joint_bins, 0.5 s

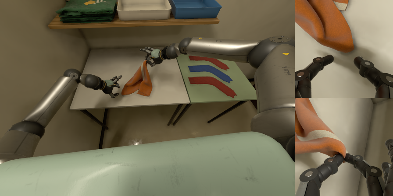R joints 90 38 -108 87 -22 -3 107, 734 -76 965, 55 53 -64, 61 26 75, 0, tips 0 -10 145, 23 78 145, 0 7 147, -23 78 145. L joints 36 40 -39 96 -70 -29 99, 586 164 834, 33 -37 -87, -89 18 -42, 35, tips 0 27 145, 23 -103 129, 0 -26 147, -23 -101 131. Torso joints 746. Base. Head -6 59. Camera 123 -7 1457, 51 -6 -86, -11 -99 0

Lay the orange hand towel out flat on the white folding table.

128 128 128 128 128 128 128 0 128 128 128 128 128 128 128 128 128 128 128 128 126 125 126 126 133 125 124 72 128 128 128 128 128 128 128 128 128 128 128 128 128 128 128 128 128 128
